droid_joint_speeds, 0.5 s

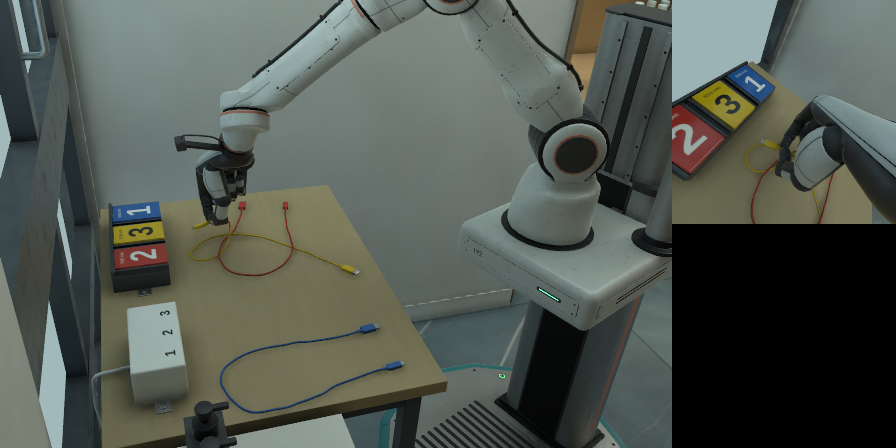R joints 42 36 96 -50 42 83, 512 -479 56, 14 13 -98, -23 -96 -16, 0, tips 23 58 154, 26 75 157, 9 64 89, -14 61 79, -31 59 72. Torso joints 526. Base. Camera 1056 572 773, -55 -66 -52, -78 62 4

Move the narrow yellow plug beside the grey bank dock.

[-0.08, 0.22, -0.25, -0.25, 0.17, 0.53, 1.00, 0.000, 0.000, 0.000, 0.000, 0.000, 0.000, 0.000, 0.000, 0.000, 0.000, 0.000, 0.000, 0.000, 0.000, 0.000, 0.000, 0.000, 0.000, 0.000]
